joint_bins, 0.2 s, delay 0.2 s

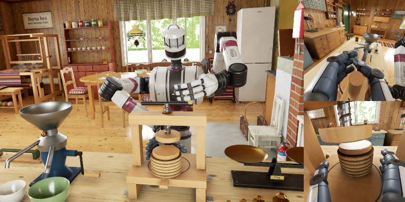R joints 115 14 51 111 -4 80 37, 684 6 152, 97 23 -9, 23 -97 0, 126, tips 0 -76 145, 23 74 147, 0 73 147, -23 74 147. L joints 156 3 -3 79 85 -71 -25, 717 67 409, 32 -92 -21, -95 -33 0, 0, tips 0 5 145, 23 -2 145, 0 -9 147, -23 -6 146. Torso joints 142. Camera 1629 156 607, -95 -20 -24, -19 98 -5

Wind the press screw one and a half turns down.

125 124 129 119 129 129 128 254 128 128 128 128 128 128 128 128 128 128 128 128 128 128 128 128 128 128 128 0 128 128 128 128 128 128 128 128 128 128 128 128 128
